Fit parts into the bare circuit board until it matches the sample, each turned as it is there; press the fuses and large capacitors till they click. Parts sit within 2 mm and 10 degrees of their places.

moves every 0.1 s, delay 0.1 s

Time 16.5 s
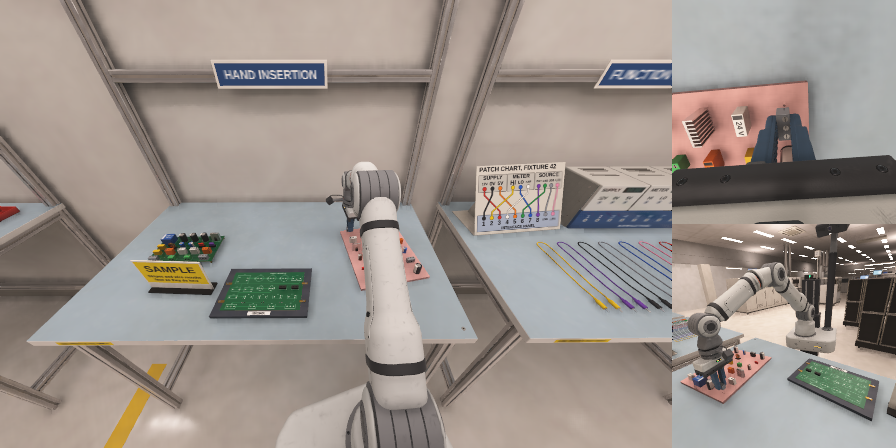C538 R515650438500600500480500598012e521558353 E483538

R480472466
R475483458500501500500
R474491456500503500500
R474497455499504500500
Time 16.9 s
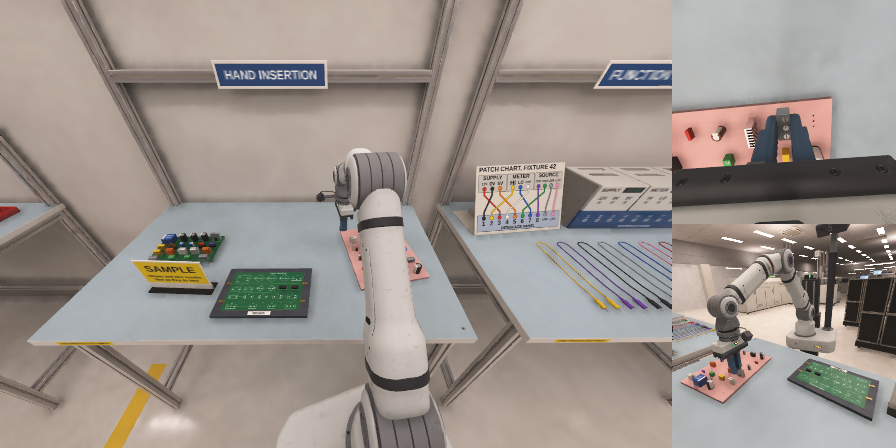C538 R507640423500600501481499598012e518545342 E483538

R474499454499504500500
R473499454499504501500
R473499454500504501500
R473499454500504500500
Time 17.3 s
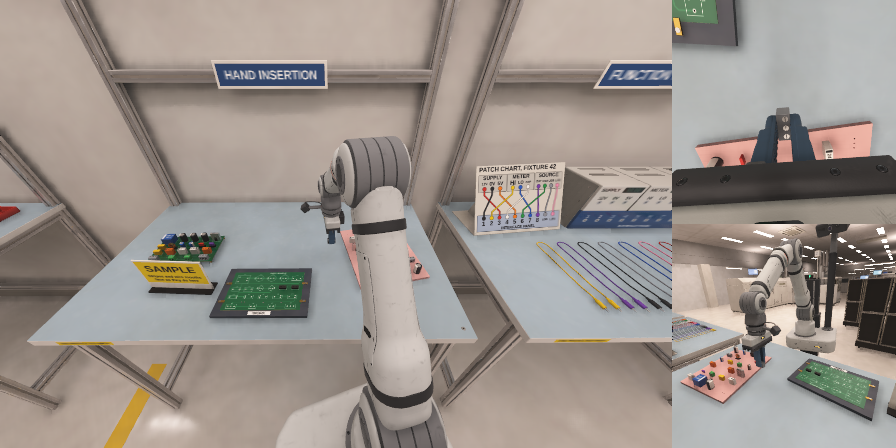C538 R495639404500600500487500599012e514534328 E483538

R473499454499504500500
R474499454499504500500
R474500454499504500500
R473500454500504501500
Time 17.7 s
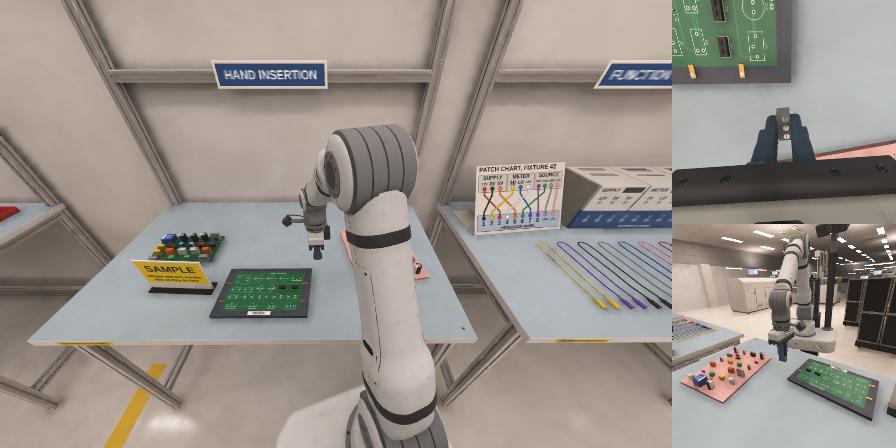C538 R484639383501600500494500600012e510527315 E483538

R473500455500504501500
R474501454499504500500
R474503455499503500500
R475508458
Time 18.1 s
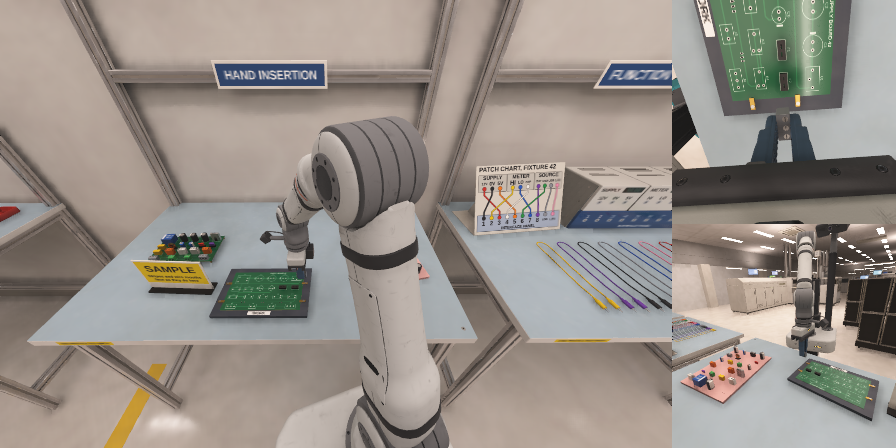C538 R471640361501600501500499600012e508522301 E483538

R479514464
R486520476
R493523488
R497519496
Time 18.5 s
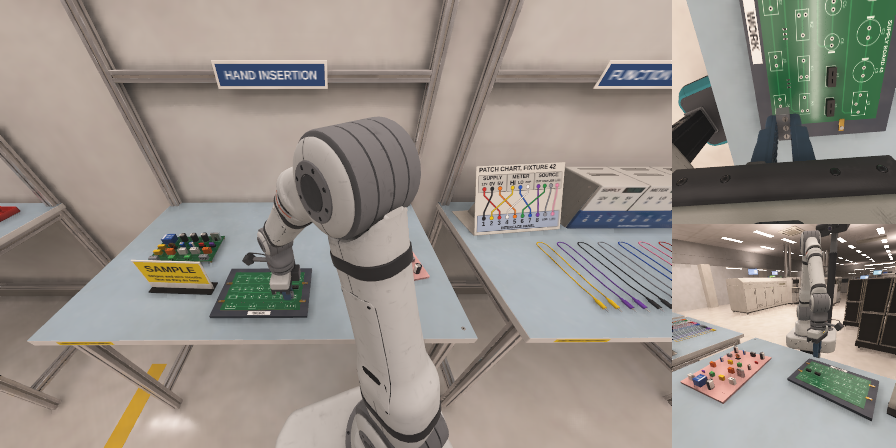C538 R464648350500600500500500600012e503523300 E483538

R500513499
R500506500
hold
hold
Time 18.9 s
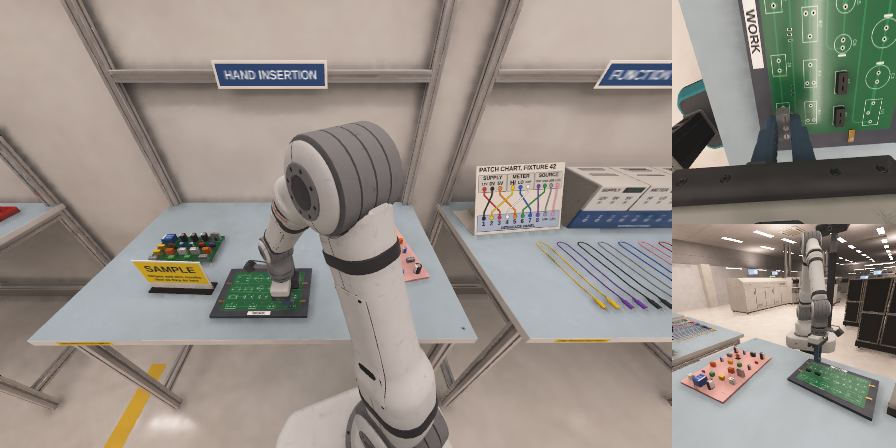C538 R464652350500600500500500600012e502524302 E483538

hold
R502503500
R503506499500501500500
R502507500
R501506500
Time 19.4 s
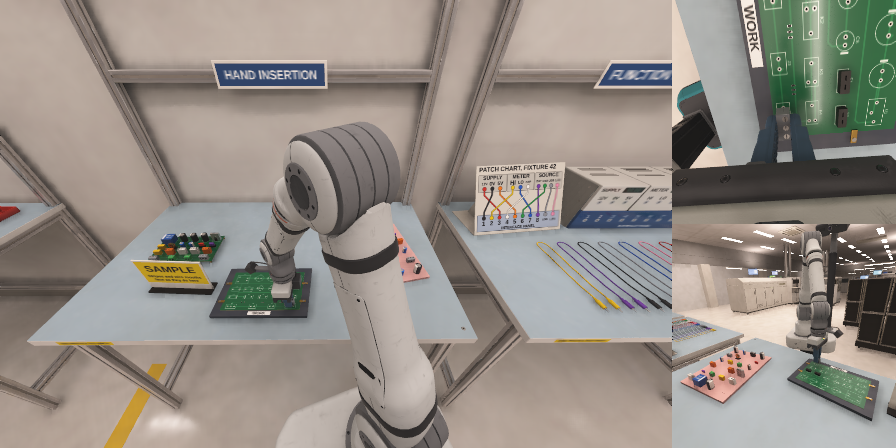C538 R465653350500600500501500600012e501524303 E483538

R500507500
R500507500
R500505500
hold
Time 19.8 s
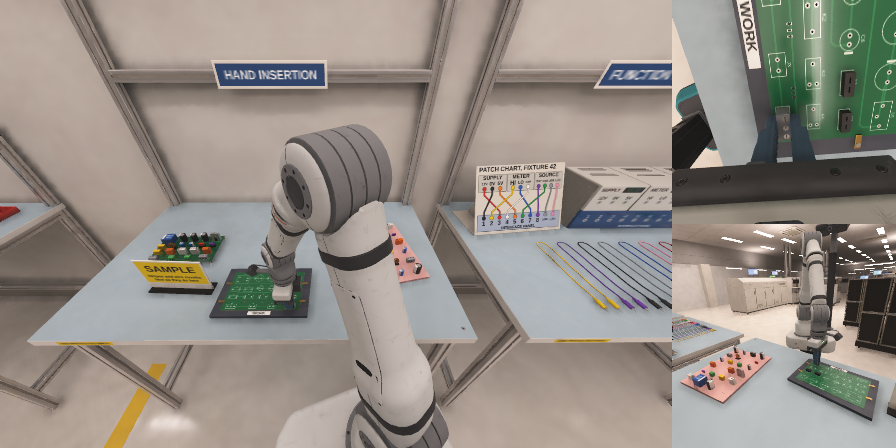C538 R465656350500600500501500600012e500525305 E483538

hold
R500501500500500500510
R500501500500500500508
hold
hold
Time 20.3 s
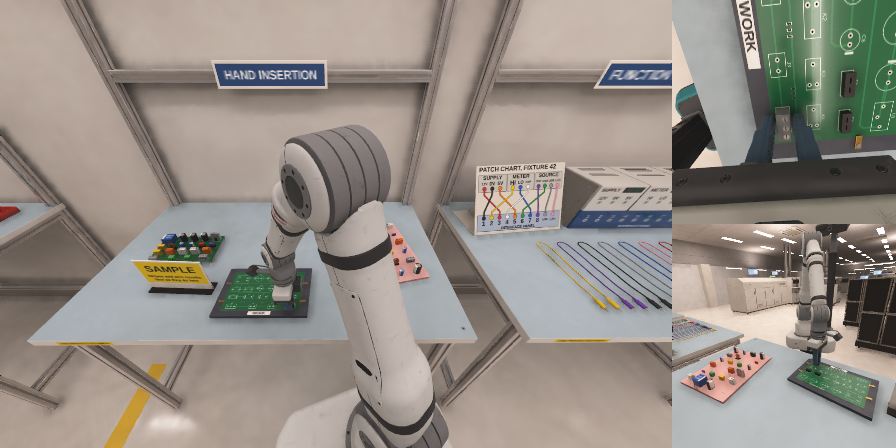C538 R465657350500600500501500600021e500525305 E483538

hold
hold
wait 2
R501488500
R503475502
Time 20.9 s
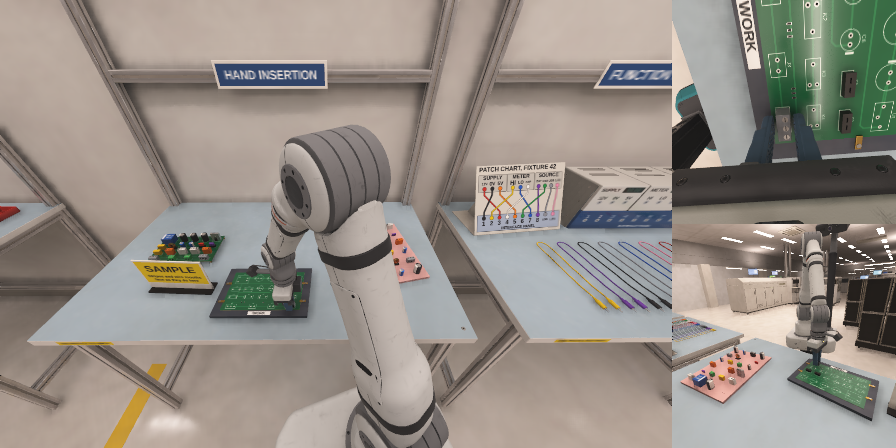C538 R465656350500600500501500600020e500525305 E483538

R511468512
R521469525500499500504
R529478535500498500500
R534489540500497500500
